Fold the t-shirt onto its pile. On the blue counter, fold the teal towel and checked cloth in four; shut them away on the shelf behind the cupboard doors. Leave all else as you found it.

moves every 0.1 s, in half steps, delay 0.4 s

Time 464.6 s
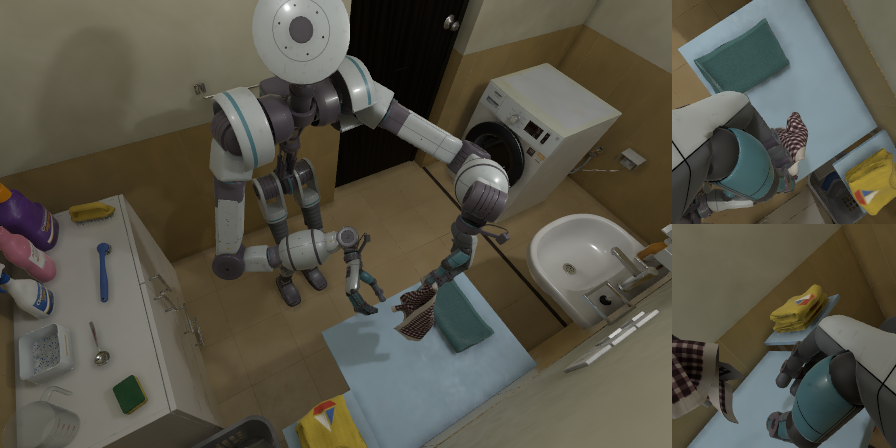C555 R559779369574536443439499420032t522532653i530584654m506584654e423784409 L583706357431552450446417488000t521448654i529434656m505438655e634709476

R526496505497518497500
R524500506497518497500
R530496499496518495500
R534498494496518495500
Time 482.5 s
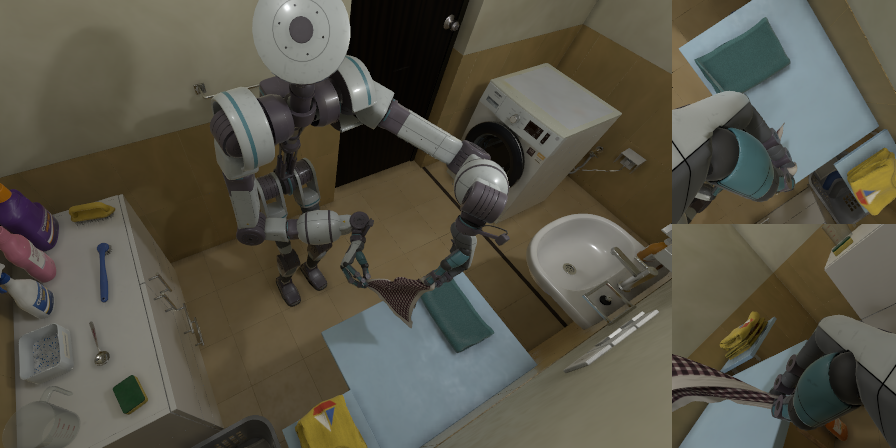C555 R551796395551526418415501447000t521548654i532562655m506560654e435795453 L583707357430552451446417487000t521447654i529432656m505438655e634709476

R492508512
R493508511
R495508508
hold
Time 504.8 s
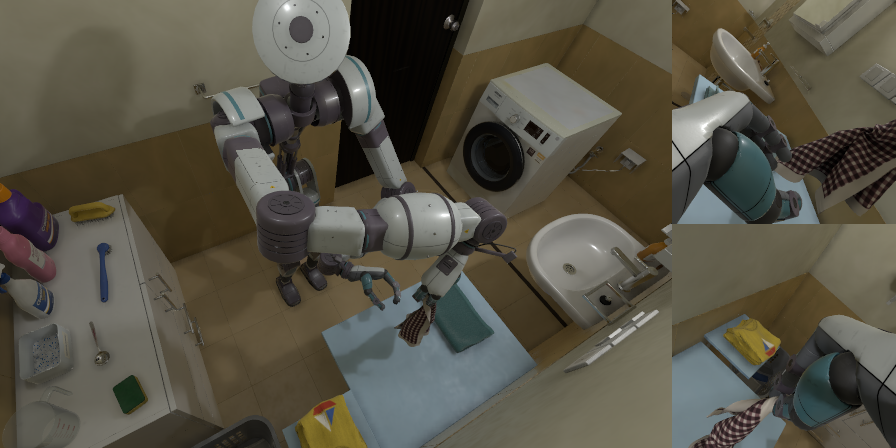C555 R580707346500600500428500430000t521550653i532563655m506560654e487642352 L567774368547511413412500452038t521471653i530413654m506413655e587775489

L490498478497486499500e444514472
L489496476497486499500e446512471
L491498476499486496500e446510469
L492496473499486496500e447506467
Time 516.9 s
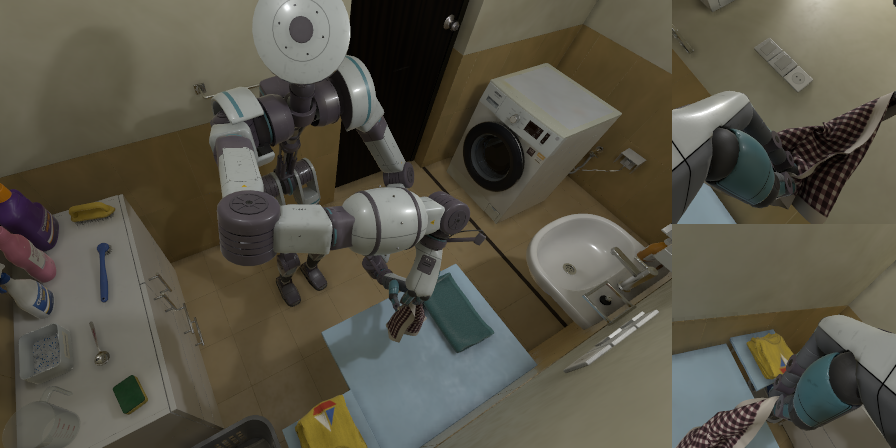C555 R569708347500600500458500409000t521550653i532563655m506560654e470638348 L577766357481484403409540511000t520452654i531438655m506441654e593775518

R477508500500488500500 L502484512518528480500
R475508503502488499500 L502484512518526480500
R473510502502488499500 L502484512518526480500
R473510502500488500500e466498496 L502484512518524480500
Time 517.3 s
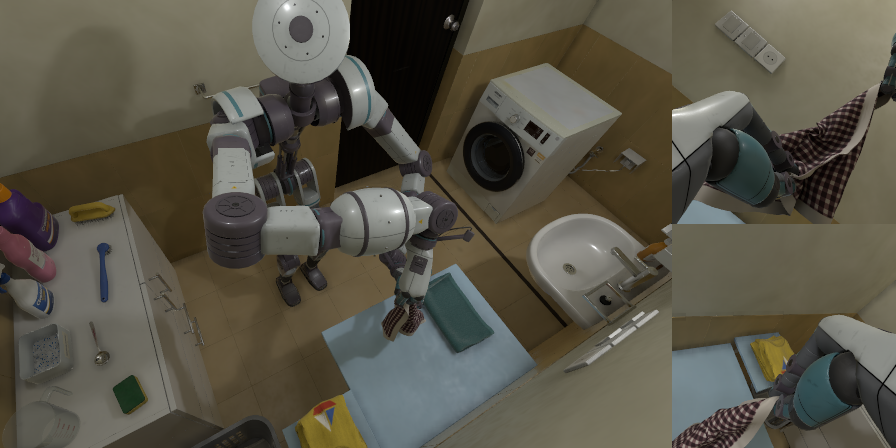C555 R565710347500600500466500406000t521550653i532563655m506560654e464638346 L578765359459498409421551534000t520452654i531438655m506441654e609762523

R473510502500488500500 L500482511520522480500
R474510504500488500500 L501484513520520480500
R473514502503488501500 L501484513520518480500
R471512502501488502500 L500484511520516480500
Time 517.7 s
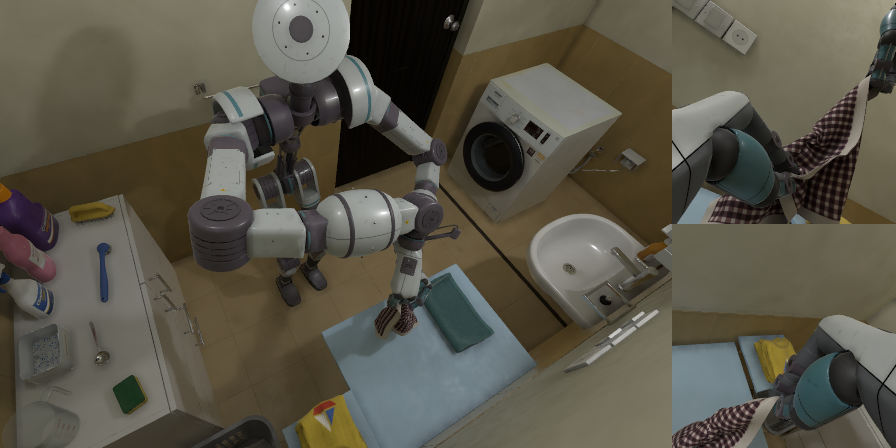C555 R560712348500600500475500403000t521550653i532563655m506560654e457639344 L577763362445516418436555554000t520452654i531438655m506441654e620749526

R471514502500488500500 L495484510523516481500e508486510
R469514503500488500500 L493482509521516481500e483528517
R469514503502488499500 L493482511521514481500e472542517
R469514503502488499500 L496484512521510481500
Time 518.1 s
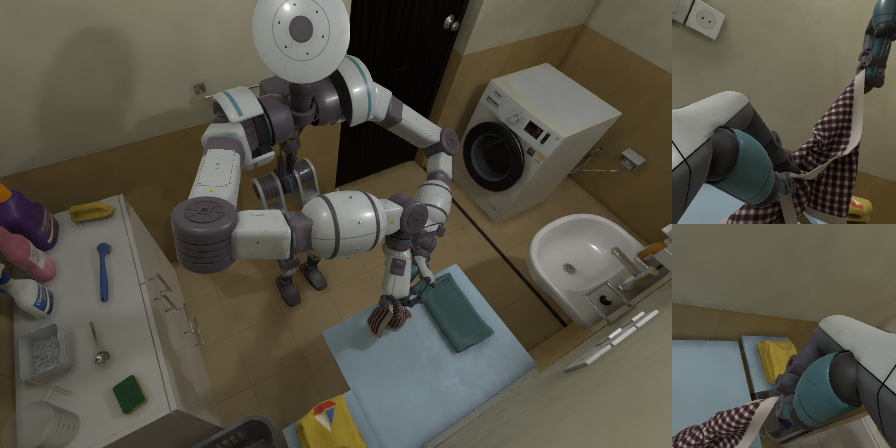C555 R555714348500600500483500401000t520550653i532562655m506560654e450639343 L577760365438536430453554570000t520452654i531438655m506440654e628737528

R472514504500488500500 L500484511521506481500
R470520505500488500500 L496488512521506481500
R472518504500488500500 L496488512521506481500
R470518505500488500500 L496484512519506482500
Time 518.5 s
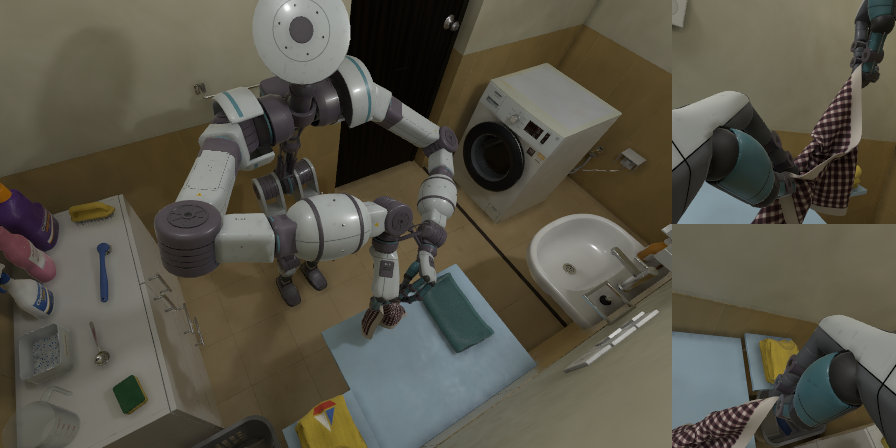C555 R548717348500600500492500400000t520550653i532562655m506560654e442641342 L576758368437554444468547582000t520452654i531438655m506440654e626740531

R470518505500488500500 L495486510519504482500
R470520505502488499500e462510502 L493488511519502482500
R470520505502488499500e463508503 L492490512519500482500
R472520506500488500500 L490490512519500482500
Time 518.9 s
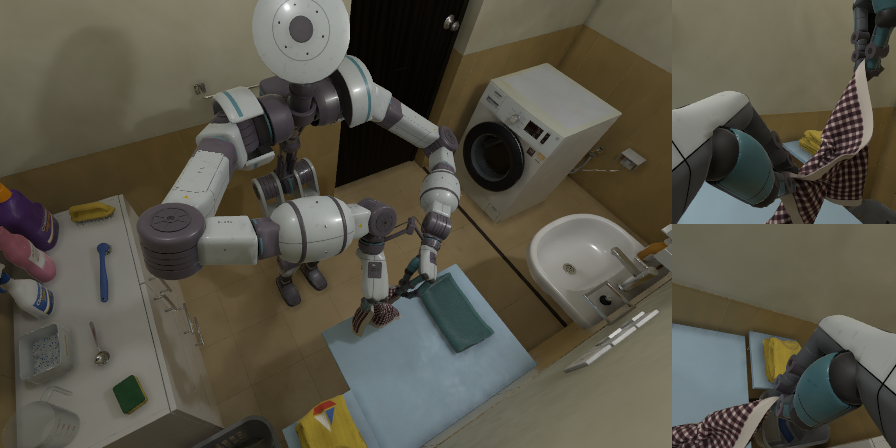C555 R542720349500600500501500400000t520550653i532562655m506561654e434643342 L576756371443569456477538589000t520452654i531438655m506440654e627739530

R472520506500488500500 L490490512519498482500
R472522506502488499500 L488494513519496482500
R471524507502488499500 L488496513517496483500
R472522506500488500500 L487492511515496484500
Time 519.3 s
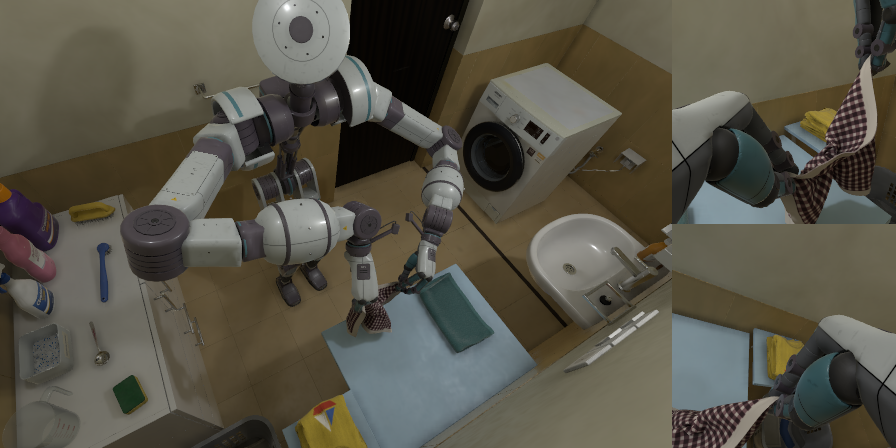C555 R536724350500600500509500400000t520550653i532562655m505561654e426645342 L575754374451581466482528594000t520452654i531438655m506440654e630735526

R473524508500488500500 L490492512515494484500
R473524508500488500500 L490492512515492484500
R474524510500488500500 L490494512515492484500
R473524508500488500500e464510507 L488494513513490484500
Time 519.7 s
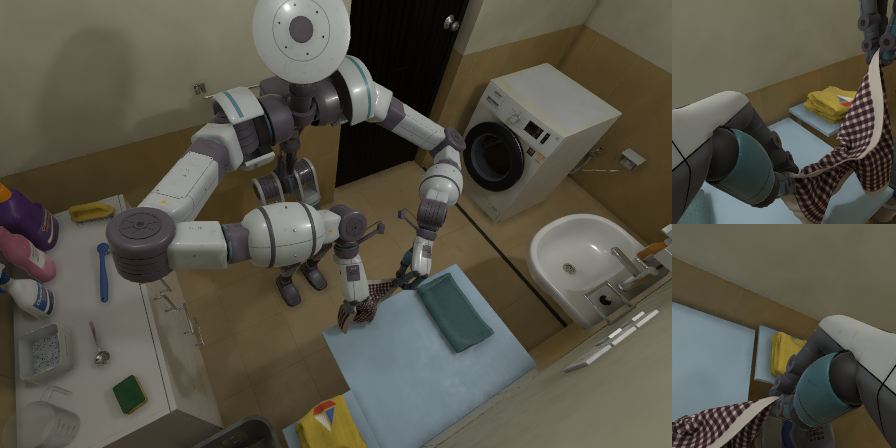C555 R531728352500600500517500402000t520550653i532562655m505561654e418649342 L573753377462590476482518597000t520452654i531438655m506440654e631733521

R475524507502488499500 L488494513513490484500
R475524507502488499500 L488492513511488485500
R474524510500488500500 L490494512511488485500
R474526510500488500500 L490494512512486487500
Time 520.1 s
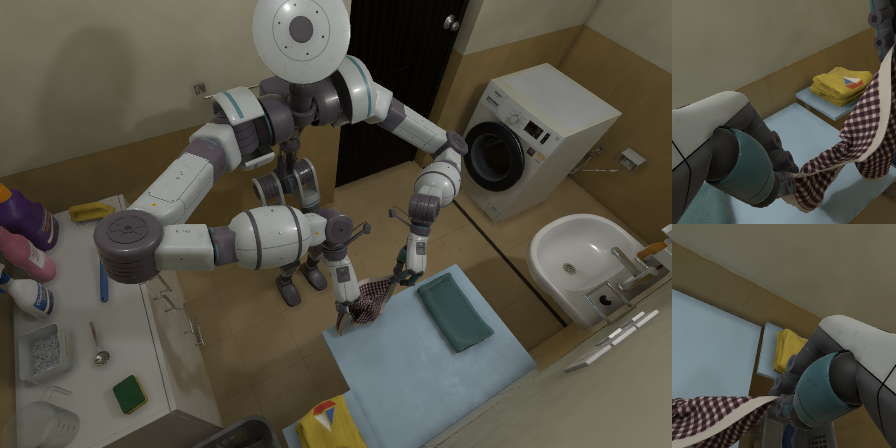C555 R525733353500600500526500403000t520550653i532562655m505561654e410652343 L572752380474595484479510597000t520452654i531438655m506440654e632732514

R476526509500488500500 L488496513512486487500
R476526509500488500500 L488496513510484488500
R476526509500488500500 L488494513508484488500e500486455
R474526510502488499500 L490494512508482488500e504478454
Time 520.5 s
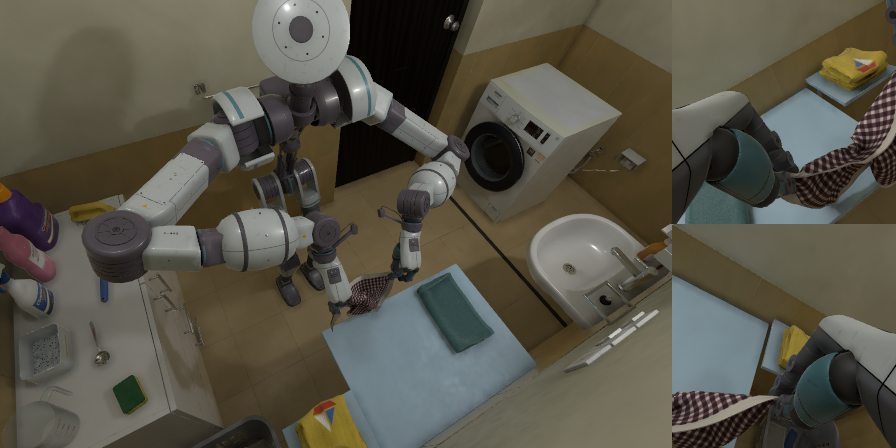C555 R520738355500600500534500406000t520550653i532562655m505561654e403655345 L570751383485598490471505596000t520452654i531438655m506440654e631732507

R474526510502488499500 L490494512508482486500
R479520506500490500500 L491496510507486491500
R490512502500494500500
R498502501
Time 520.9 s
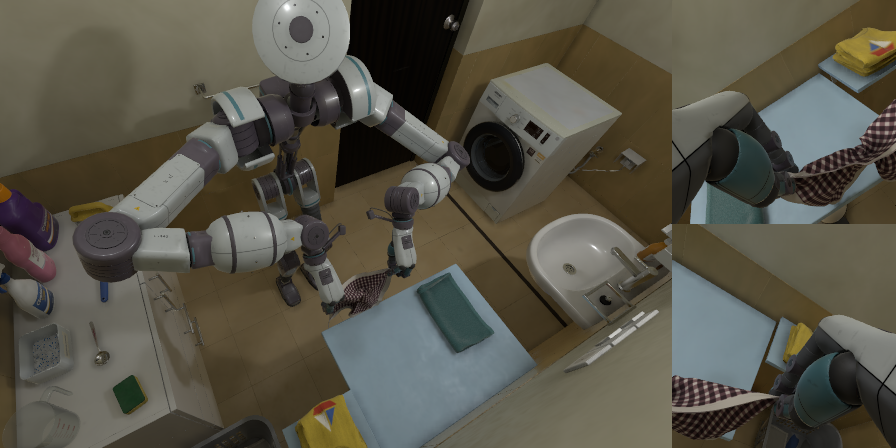C555 R515744357500600500542500409000t520550653i532562655m505561655e396659346 L568750386493600496461501592000t520452654i531438655m506440654e631732499

L503500501502500499500
hold
L500500500
hold
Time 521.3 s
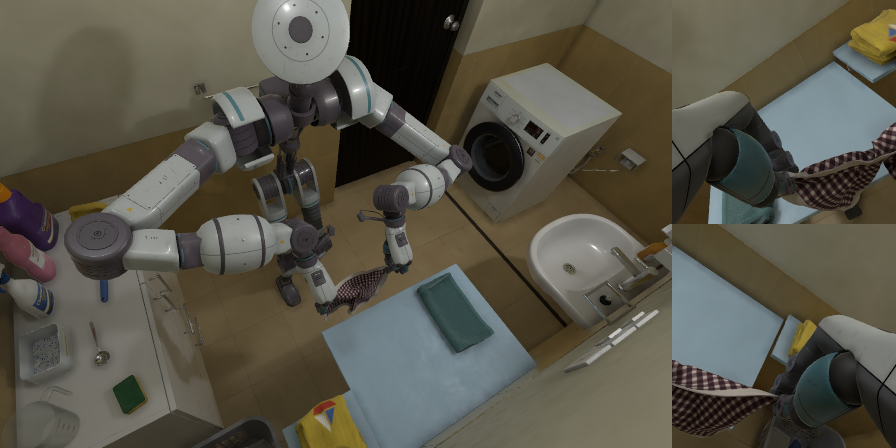C555 R510748358500600500548500412000t520550653i532562655m505561655e390662349 L566749388499600499452500588000t520452654i531438655m506440654e630730492

R500500500
hold
hold
hold
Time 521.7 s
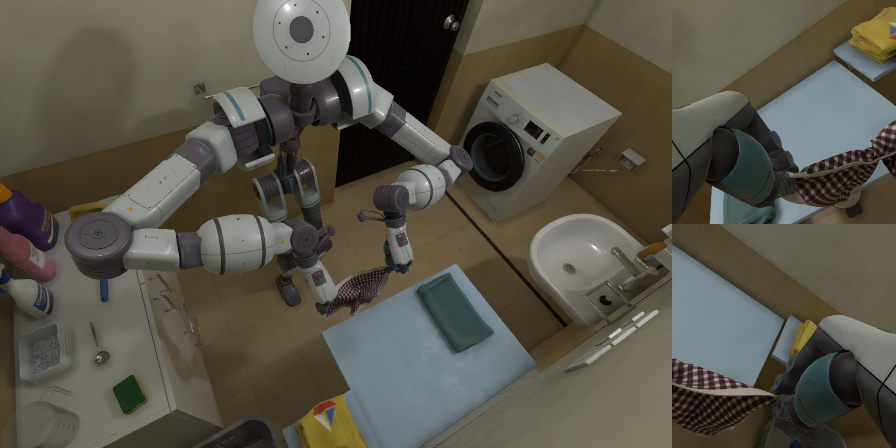C555 R511748358500600500548500412000t520550653i532562655m505561655e389662349 L567749389500600500452500588000t520452654i531438655m506440654e630730491

hold
hold
hold
hold
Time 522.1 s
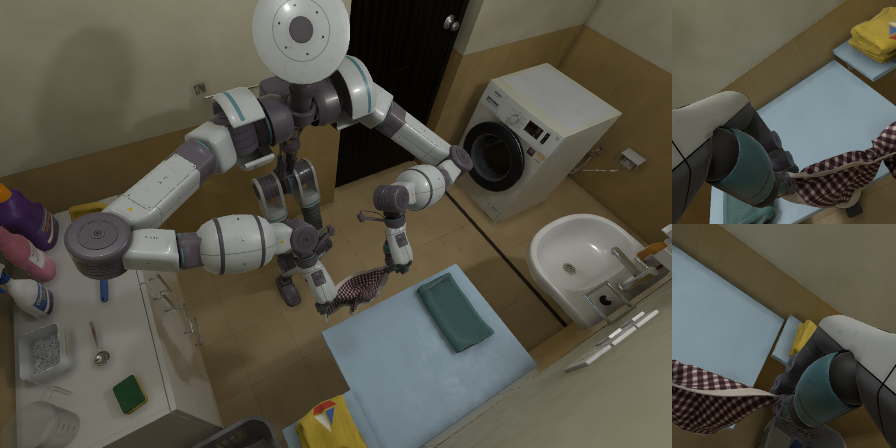C555 R511748358500600500548500412000t520550653i532562655m505561655e389662349 L567749389500600500452500588000t520452654i531438655m506440654e630730491

hold
hold
hold
hold
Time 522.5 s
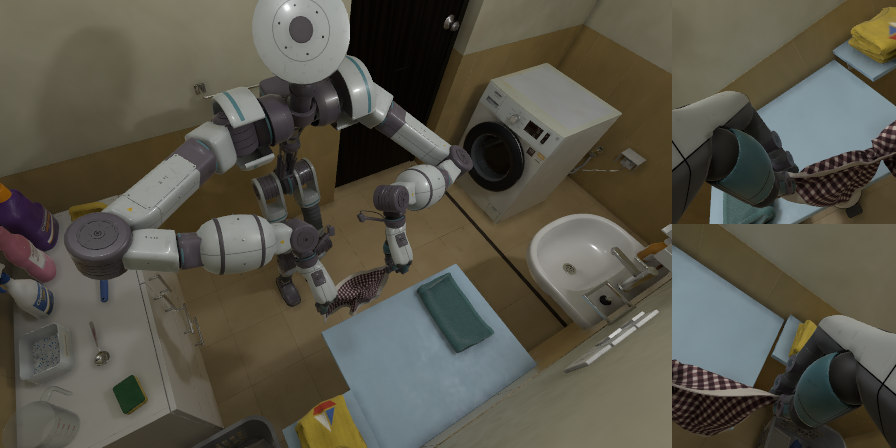C555 R511748358500600500548500412000t520550653i532562655m505561655e389662349 L567749389500600500452500588000t520452654i531438655m506440654e630730491

hold
hold
hold
hold
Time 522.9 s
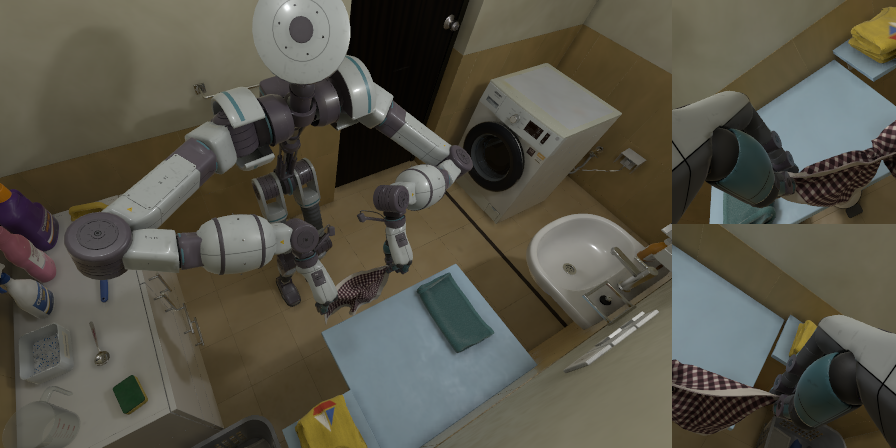C555 R511748358500600500548500412000t520550653i532562655m505561655e389662349 L567749389500600500452500588000t520452654i531438655m506440654e630730491

hold
hold
hold
hold
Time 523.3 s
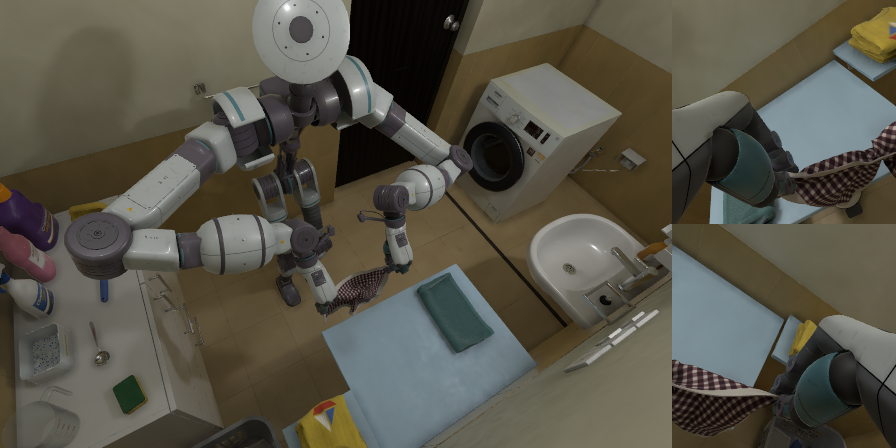C555 R511748358500600500548500412000t520550653i532562655m505561655e389662349 L567749389500600500452500588000t520452654i531438655m506440654e630730491

hold
R497500499 L503500501
R497500497 L503500503
R495500498 L503500503
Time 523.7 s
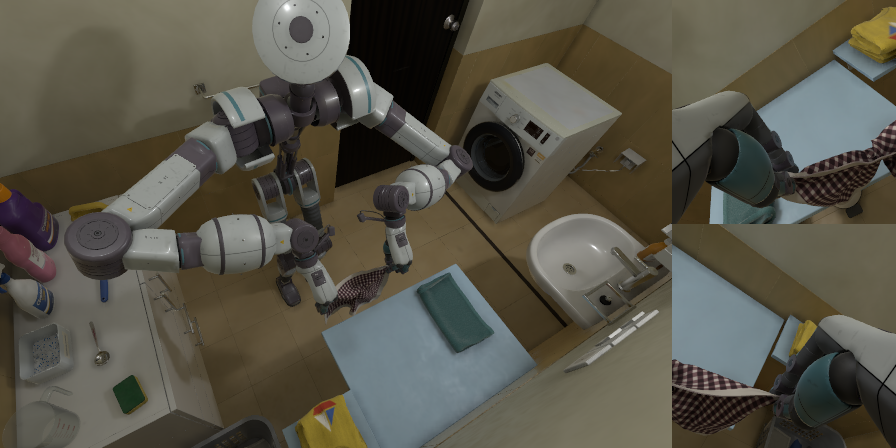C555 R511748358500600500548500412000t520550653i532562655m505561655e389662349 L567749389500600500452500588000t520452654i531438655m506440654e630730491

R495500498 L505500502
R495500498e497492503 L505500502
R495500498e497492503 L505500502
R495498498e495496504 L505500502
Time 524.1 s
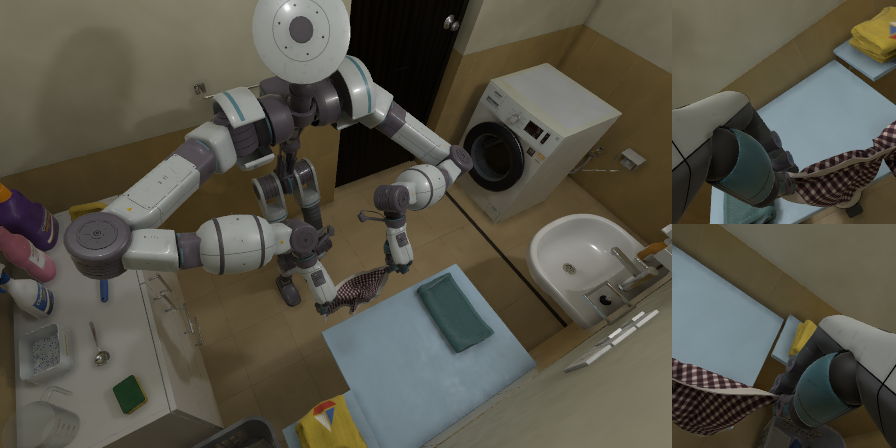C555 R510748358500600500548500412000t520550653i532562655m505561655e389663349 L567749389500600500452500588000t520452654i531438655m506440654e630730492

R493500498501500502500e493502503 L506500504
R495500498
R497500497 L503500501
L503502501
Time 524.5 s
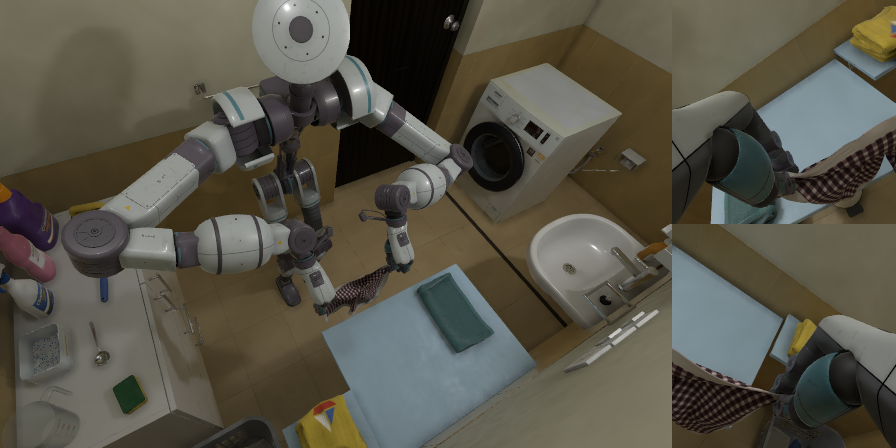C555 R509748357500600500548500412000t520550653i532562655m505561655e388662349 L568749389500600500452500588000t520452654i531438655m506440654e631730493

L503500501
hold
hold
hold
